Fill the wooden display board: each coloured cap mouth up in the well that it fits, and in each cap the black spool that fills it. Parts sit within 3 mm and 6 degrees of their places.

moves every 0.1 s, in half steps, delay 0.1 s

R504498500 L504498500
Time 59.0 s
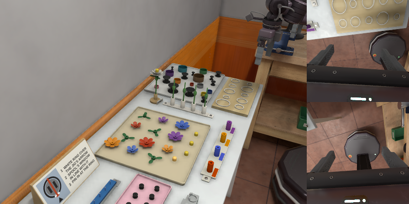C530 R684611620500600500560500580110e772577624 L615611531500600500560500580110e702577539

B501502500
R502500500 B502506501
B504511503
L498500498 B506517504
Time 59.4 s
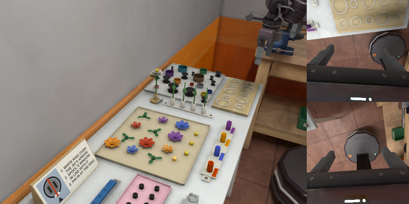C530 R683611620500600500560500580110e771577624 L614611531500600500560500580110e702577539

B508523505
B510528506
B511533507
B513538507
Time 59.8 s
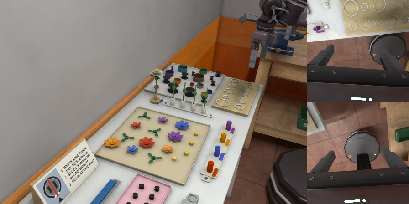C530 R671611610500600500559500581110e758577616 L603611520500600500559500581110e690577530

B514542508
B515545510
B516549511
B518553511
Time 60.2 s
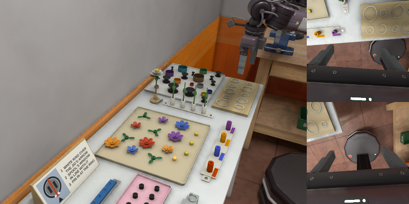C530 R652611596500600500556500583110e740577604 L588611503500600500556500583110e674577516

B519555511
B520557512
B520559513
B520560513
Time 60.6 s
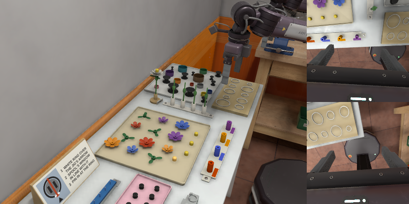C530 R632611579500600500554500584110e723577593 L570611485500600500554500584110e660577502

B520561512
B521561512
R504498501 B521560513
B520559513
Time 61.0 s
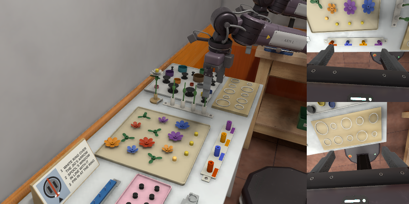C530 R609611558500600500550500586110e699577575 L551611461500600500550500586110e639577482

B519557512
B519555511
B518553511
B517550511
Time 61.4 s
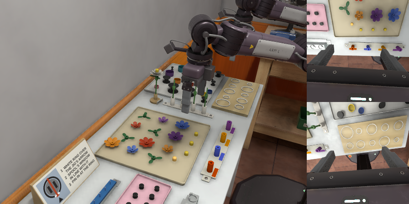C530 R588611537500600500547500588110e677577557 L533611439500600500547500588110e620577463

B516547510
B514543509
B513538508
B511533507
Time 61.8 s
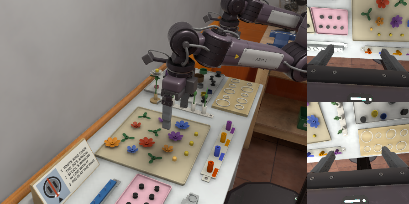C530 R571611520500600500545500590110e659577542 L519612420501600500544500590110e606577446

B510528506
B508523505
B506518504
B504513502
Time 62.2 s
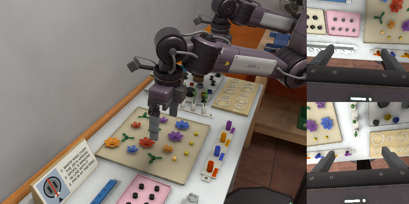C530 R562611510500600500543500590110e648577533 L512612409500600500543500590110e597577435

B503507501
hold
hold
hold
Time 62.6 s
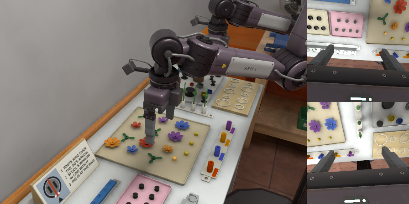C530 R560611508500600500543500590110e645577530 L510611406500600500543500590110e594577432

hold
hold
E499500
E486499
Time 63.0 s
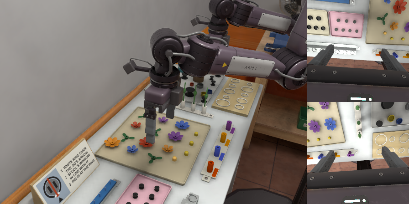C530 R560611508500600500543500590110e645577530 L510611406500600500543500590110e594577432

E459498
E426496
E394494
E371493
